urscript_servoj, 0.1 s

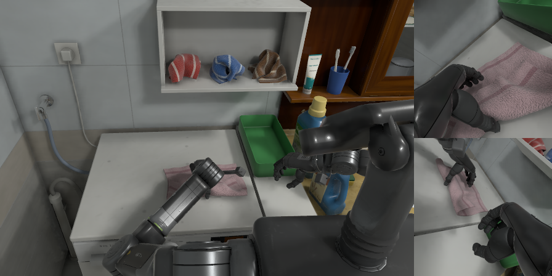R joints 77 48 -83 114 58 -41 26, 480 -67 93, 16 19 -97, 65 72 25, 29, tips 15 25 124, 21 68 125, 4 69 125, -13 69 122, -27 71 109. L joints 38 33 -41 108 13 -78 48, 548 183 26, 20 1 -98, -98 -6 -20, 90, tips 15 6 125, 21 -99 125, 4 -99 125, -13 -100 121, -28 -98 106. Torso joints 293. Base. Camera -252 249 786, 81 -7 -58, -6 -100 3
servoj([1.3406, 0.8457, -1.4524, 1.9948, 1.0195, -0.7218, 0.4589]) # right
rq_move(179) # right
set_thumb([0.015, 0.025, 0.124]) # right
set_index([0.021, 0.068, 0.125]) # right
set_middle([0.004, 0.069, 0.125]) # right
set_ring([-0.013, 0.069, 0.122]) # right
set_little([-0.027, 0.071, 0.109]) # right
servoj([0.6693, 0.5783, -0.7196, 1.8788, 0.2336, -1.3618, 0.8451]) # left
rq_move(16) # left
set_thumb([0.015, 0.006, 0.125]) # left
set_index([0.021, -0.099, 0.125]) # left
set_middle([0.004, -0.099, 0.125]) # left
set_ring([-0.013, -0.100, 0.121]) # left
set_little([-0.028, -0.098, 0.106]) # left
set_torso([0.293])
set_base([0.000, 0.000, 0.0000])

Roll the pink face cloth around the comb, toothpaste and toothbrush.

servoj([1.3414, 0.8456, -1.4521, 1.9950, 1.0199, -0.7225, 0.4590]) # right
rq_move(178) # right
set_little([-0.028, 0.071, 0.109]) # right
servoj([0.6229, 0.6019, -0.7283, 1.9312, 0.1332, -1.3000, 0.8979]) # left
rq_move(17) # left
set_thumb([0.015, 0.005, 0.125]) # left
set_little([-0.028, -0.100, 0.105]) # left
set_base([0.000, 0.000, 0.0001])
